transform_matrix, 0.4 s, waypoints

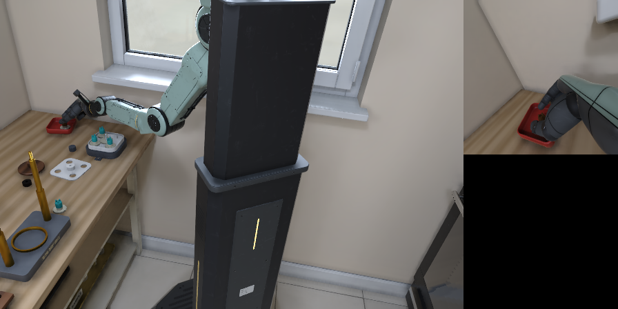R 760 384 57, 24 77 -59, 95 -30 0, 18, tips 20 31 148, 20 81 150, 8 54 80, -14 50 72. Base. Camera -738 393 841, 73 -39 -56, -43 -90 8
matrix: 0.177 0.955 0.239 0.760 0.562 -0.297 0.772 0.384 0.808 -0.002 -0.589 0.057; gripper: 0.018; thumb: 0.020 0.031 0.148; index: 0.020 0.081 0.150; middle: 0.008 0.054 0.080; ring: -0.014 0.050 0.072
base: 0.000 0.000 0.000

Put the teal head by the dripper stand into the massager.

matrix: 0.091 0.989 0.119 0.623 0.583 -0.150 0.799 0.422 0.807 -0.003 -0.590 0.072; gripper: 0.016; thumb: 0.020 0.032 0.149; middle: 0.007 0.052 0.090; ring: -0.014 0.048 0.079
